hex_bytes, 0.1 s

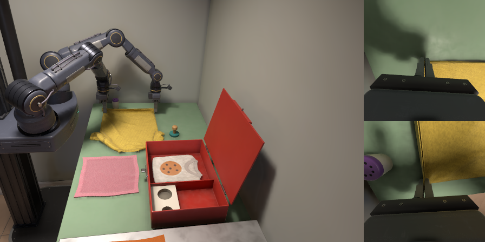R -413 788 1401, 2 99 -10, 16 -11 -98, 3. L -109 787 1452, 2 99 -10, 16 -10 -98, 2. Base. Camera 815, 4 51 86, 100 -7 0

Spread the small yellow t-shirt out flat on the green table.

8087CC8097CB7FC7FFF3E7FA7CD80D7CA7FC7FFF8F800800800
